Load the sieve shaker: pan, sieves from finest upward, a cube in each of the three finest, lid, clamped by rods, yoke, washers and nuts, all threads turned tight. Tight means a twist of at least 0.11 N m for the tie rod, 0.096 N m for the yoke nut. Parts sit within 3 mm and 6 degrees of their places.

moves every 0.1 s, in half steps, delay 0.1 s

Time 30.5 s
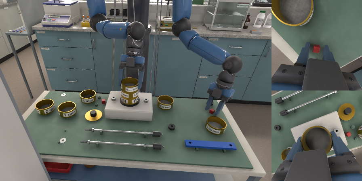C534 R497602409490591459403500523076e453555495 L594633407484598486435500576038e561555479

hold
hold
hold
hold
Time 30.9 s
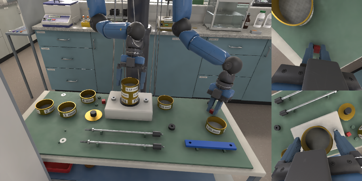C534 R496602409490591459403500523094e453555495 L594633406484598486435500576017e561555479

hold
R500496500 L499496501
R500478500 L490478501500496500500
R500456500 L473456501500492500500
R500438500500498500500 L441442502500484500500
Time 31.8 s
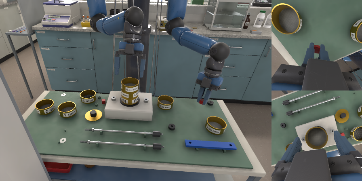C534 R492587411496593464400498504094e450555497 L573616407488598484422501562017e552555493

R423514533523412506460 L395446502500476500500
R423530531517410506500 L401448502499478501500
R423544525511410506500 L402448501500478503500
R425556521508410506460 L401448502500476503500
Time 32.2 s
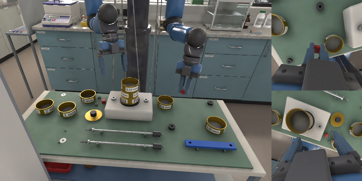C534 R476591418512597481420498441074e446556504 L550604408492598482412501547017e554555498

R424566516506412506471 L397450501500476503500
R422570515504412504500 L393452502500476503500
R422570515501412501500 L390456502499476501500
R425568512500416497500 L388464501499474501500
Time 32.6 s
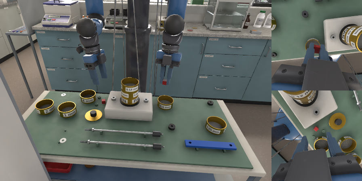C534 R459606422518598495474500403047e446556504 L528593409495598480405501530017e555555493

R441554511500432497500 L381478502501474501500
R458538508499450499500 L380490503501474501500
R477520505500474500500 L401502502500478503500
R493506501500492500500 L429510502500486503500
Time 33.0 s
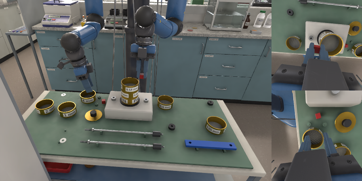C534 R447617424521598504519500402038e446556501 L503589410499598479401501511017e548555483

L463508503
L489502500500498500500
hold
hold
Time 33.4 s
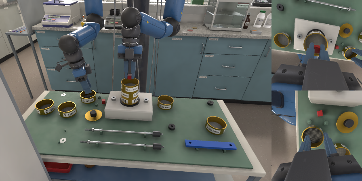C534 R447617424521598504520500402038e446556501 L496591410499598479400500507017e546555481

L501516499
L501532499
L501540501
L501540501
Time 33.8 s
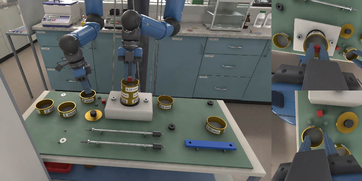C534 R447617424521598504520500402038e446556501 L496595410499598479400501506017e547555482

L501532501500500503500
L501522501
L500510500500500500500
L500502500500500500510
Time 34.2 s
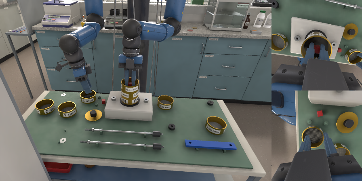C534 R447617424521598504520500402038e446556501 L497602410498598479400500506017e548555483

L499498501500500500509
L500500500
hold
hold
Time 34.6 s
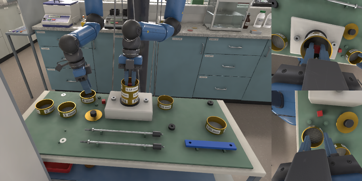C534 R447617424521598504520500402038e446556501 L497602410498598479400500506026e548555483

hold
L500494500
L499476501
L500456500
L510444496499498501500
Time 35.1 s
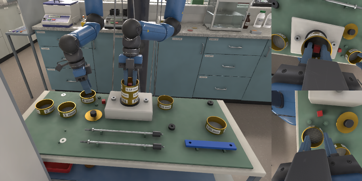C534 R447617424521598504520500402038e446556501 L497598410498598479400500506026e548555482

L527444490497496503540
L564464479497490506540
L598486465494486508540
L612506460493486507540
